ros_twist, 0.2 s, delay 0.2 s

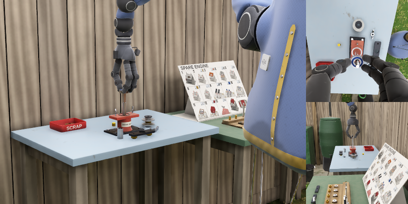R 395 -836 989, 1 3 -100, -44 90 2, 29, tips 0 -27 176, 15 24 178, -15 24 178. Base. Camera 773 1176 1322, -24 -95 -19, -97 24 1

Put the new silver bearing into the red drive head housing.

twist: {linear: {x: -0.001, y: 0.001, z: -0.039}, angular: {x: 0.00, y: 0.00, z: 0.00}}
gripper: {position: 0.014}
thumb: {thumb_x: 0.000, thumb_y: 0.000, thumb_z: 0.000}
index: {index_x: 0.000, index_y: 0.000, index_z: 0.000}
middle: {middle_x: 0.000, middle_y: 0.000, middle_z: 0.000}
cmd_vel: {linear: {x: 0.000, y: 0.000}, angular: {z: 0.00}}
